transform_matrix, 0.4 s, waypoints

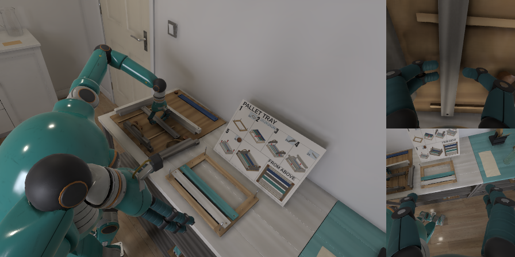R 283 -324 1258, 63 25 -73, 31 -95 -6, 126, tips 0 -75 146, 12 74 147, -12 74 147. L 404 405 842, 0 0 -100, -90 -44 0, 40, tips 0 29 129, 12 -28 130, -12 -28 130. Base. Camera 220 -587 1683, 28 70 -66, 95 -29 10
right matrix: 0.709 0.315 0.631 0.283 0.194 -0.947 0.255 -0.324 0.678 -0.058 -0.733 1.258; gripper: 0.126; thumb: 0.000 -0.075 0.146; index: 0.012 0.074 0.147; middle: -0.012 0.074 0.147
left matrix: 0.444 -0.896 -0.003 0.404 -0.896 -0.444 0.005 0.405 -0.005 0.001 -1.000 0.842; gripper: 0.040; thumb: 0.000 0.029 0.129; index: 0.012 -0.028 0.130; middle: -0.012 -0.028 0.130
base: 0.000 0.000 0.000

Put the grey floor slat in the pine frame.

right matrix: 0.709 0.314 0.632 0.283 0.193 -0.948 0.254 -0.324 0.678 -0.058 -0.732 1.259
left matrix: 0.436 -0.900 0.003 0.404 -0.900 -0.436 -0.002 0.405 0.003 -0.001 -1.000 0.832; gripper: 0.045; thumb: 0.000 0.032 0.129; index: 0.012 -0.030 0.130; middle: -0.012 -0.031 0.130
